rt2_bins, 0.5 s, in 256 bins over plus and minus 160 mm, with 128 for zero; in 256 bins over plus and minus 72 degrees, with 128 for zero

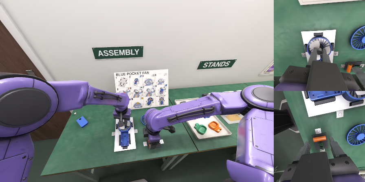R 336 -122 54, 0 0 -100, 100 -4 0, 68. L 467 20 55, 0 0 -100, -26 -97 0, 19. Base. Camera 134 -13 596, 76 -12 -64, -15 -99 0

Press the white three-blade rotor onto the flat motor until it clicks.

0 128 128 128 128 128 128 71 128 128 118 128 128 128 255 128 128 128
